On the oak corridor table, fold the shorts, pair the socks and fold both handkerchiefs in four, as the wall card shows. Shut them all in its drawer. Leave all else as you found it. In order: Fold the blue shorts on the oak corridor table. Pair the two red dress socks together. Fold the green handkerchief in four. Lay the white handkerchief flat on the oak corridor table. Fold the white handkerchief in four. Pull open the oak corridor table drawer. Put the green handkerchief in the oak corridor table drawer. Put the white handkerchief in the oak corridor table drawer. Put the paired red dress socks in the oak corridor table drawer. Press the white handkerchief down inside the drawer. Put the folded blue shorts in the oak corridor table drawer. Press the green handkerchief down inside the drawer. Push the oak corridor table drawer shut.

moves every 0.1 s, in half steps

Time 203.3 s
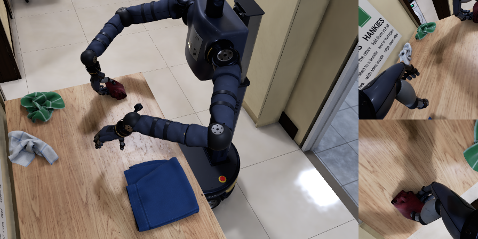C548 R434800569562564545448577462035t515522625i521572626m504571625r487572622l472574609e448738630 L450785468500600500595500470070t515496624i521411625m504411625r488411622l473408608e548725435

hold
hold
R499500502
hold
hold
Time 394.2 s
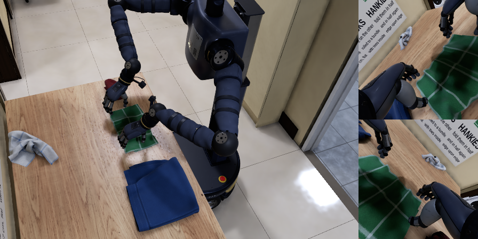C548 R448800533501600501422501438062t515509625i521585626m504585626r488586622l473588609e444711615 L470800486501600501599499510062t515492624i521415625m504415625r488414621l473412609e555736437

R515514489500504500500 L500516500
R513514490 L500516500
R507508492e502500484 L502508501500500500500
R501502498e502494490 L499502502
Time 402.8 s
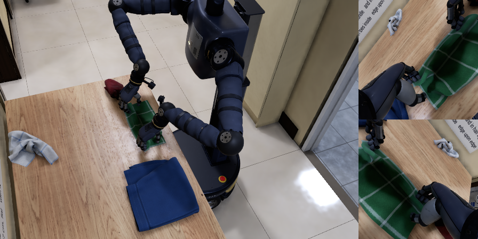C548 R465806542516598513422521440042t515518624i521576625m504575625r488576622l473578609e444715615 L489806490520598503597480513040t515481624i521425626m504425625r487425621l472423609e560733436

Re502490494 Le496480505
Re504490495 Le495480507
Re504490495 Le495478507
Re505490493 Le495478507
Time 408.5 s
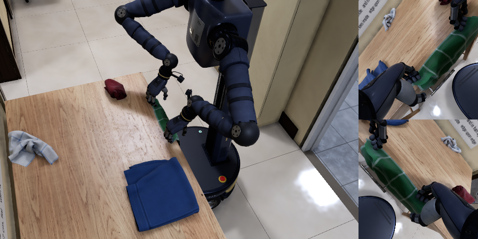C548 R497807556516598512422520440042t515518624i522575625m504575625r488576622l473578609e451726615 L519807502520598503597480513040t515481624i521426625m504425625r487425621l472423609e572724439

R510504506 L509504504
Rm499501501 L506504502
Li500499500
Rm501500500
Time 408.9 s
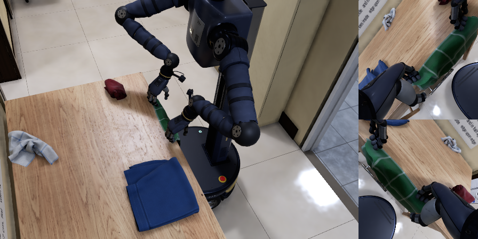C548 R498807556516598512422520440042t515518624i521575625m503575625r488576622l473578609e451727615 L520807503520598503597480513040t515481624i521426625m504425625r487425621l472423609e572724439

hold
hold
hold
hold
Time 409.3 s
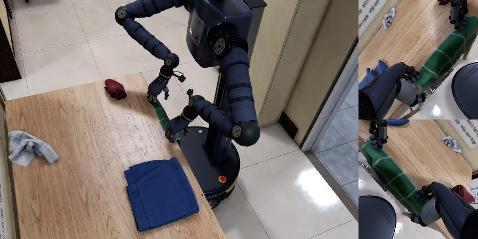C548 R498807556516598512422520440042t515518624i521575625m504575625r488576622l473578609e451727615 L520807503520598503597480513040t515481624i521426625m504425625r487425621l472423609e572724439

Ri499501500 Lm501500500
R498506499 L499504497
R489506496 L490504494
R477504493i500501501 L478504489i501499501
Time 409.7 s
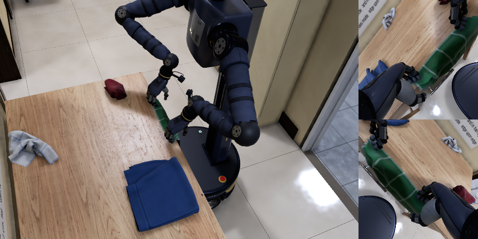C548 R497807556516598512422520440041t515518624i520573625m504575625r488576622l473578609e451727615 L519807502521598503597479513039t515481624i521427625m505426625r487425621l472423609e572724439

R464504488 L465504484
R456504485i500504501m499501501e492478505 L458504481
R455504484e490476503 L457504479i500496500
R455504483i501506501 L457502479i500495500m499500500
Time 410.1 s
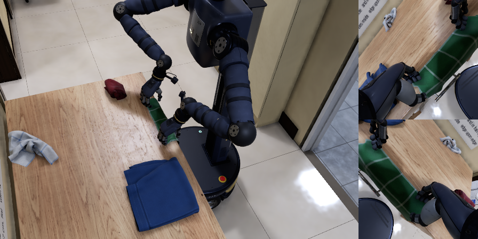C548 R489807553516598512423520440040t515518624i520572625m504574625r488576622l473578609e449723616 L510807499521598503597479512038t515481624i522429625m505426625r487425621l472423609e569724439

R453504482i501507500 L457502479i500494501m499500501
R453504482 L457502479i500494501
R455504484i500507500m500502500 L457502479
R455504484i500507501e493480502 L456504481m500499500
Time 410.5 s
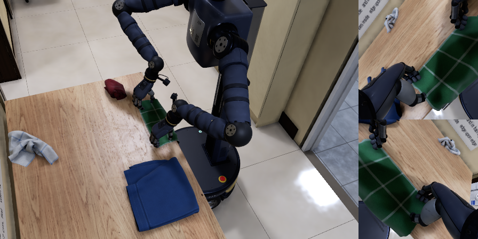C548 R479807549516598512423520440042t515518624i521575625m504575625r488576622l473578609e448719617 L501807495521598503597479512039t515481624i521426626m504426626r487425621l472423609e565724439

R455504483 L456504481i499495500
R455504483 L457504479e475500499
R455504483 L457504479
R453506484 L457504479
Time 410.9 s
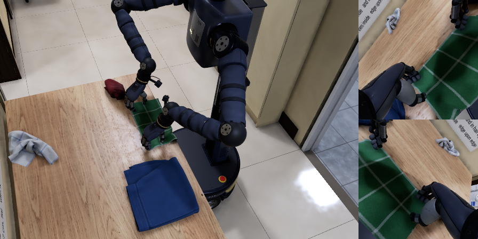C548 R471807545516598512423520440043t515518624i521575625m504576625r488576622l473578609e447716617 L493807491521598503597479513040t515481624i520426625m504426625r487425621l472423609e560724439

R453506484m500499500 L459504480
R455506484e498490493 L457504479
R455504483e498486489 L457504479i501496501
R455504483 L457504479
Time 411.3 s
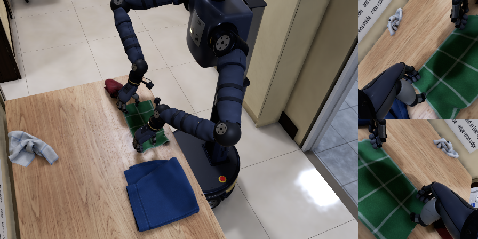C548 R461806542516598512423520440042t515518624i521576625m504575625r488576622l473578609e447713616 L484807487521598503597479512040t515481624i521425625m504426625r487425621l472423609e556725439

R455506484 L457504479
R456506485 L459504480
R460506487 L462504483
R464506488 L467504485
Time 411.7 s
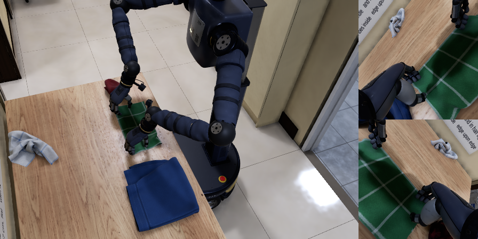C548 R453807539516598512423520440042t515518624i521575625m504575625r488576622l473578609e446712615 L476807484521598503597479512040t515481624i521425626m504425625r487425621l472423609e551726440

R473506492 L475504486
R481506495 L485504490
L491504495i499496500
Li499497500
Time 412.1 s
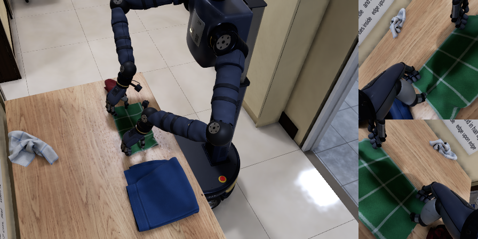C548 R450807537516598512423520440042t515518624i521575625m504575625r488576622l473578609e446712614 L473807482521598503597479512041t515481624i521425626m504425625r487425621l472423609e549727441

hold
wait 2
R491506496i500505501 L492504493i500498500
R480506492e501496487 L483504489
R470506488e500492483 L473504485
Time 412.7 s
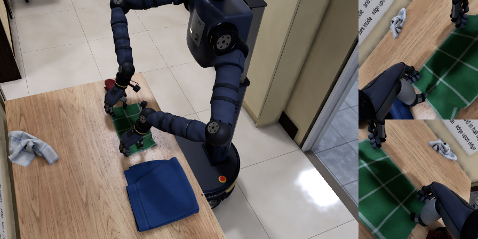C548 R448806536516598512423520440042t515518624i521576626m504575625r488576622l473578609e446712613 L470807481521598503597479512040t515481624i521425625m504425625r487425621l472423609e548727441

R466506487 L466504482
R462506487 L463504484
R462506487e503510497 L463504484i500498501
R466506489i500505500e504518500 L467504485
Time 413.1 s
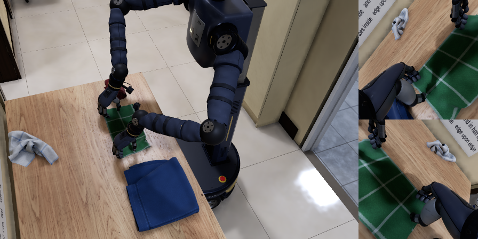C548 R440806533516598512423520440042t515518624i521576626m504575625r488576622l473578609e447711611 L463807478521598503597479512040t515481624i521426625m504426625r487425621l472423609e544728442

R471506491e504518500 L471504487
R477506493 L478504489
R483506495 L484504492
hold
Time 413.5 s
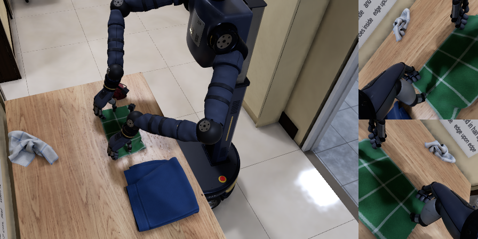C548 R436806532516598512423520440042t515518624i521576625m504575625r488576622l473578609e447714611 L459807477521598503597479512040t515481624i521426626m504426625r487425621l472423609e541728443

hold
hold
hold
R497486501t500505500i500496500m500495500r500494500l500495500 L501486498i500497500
R497470501i500495500 L501468498
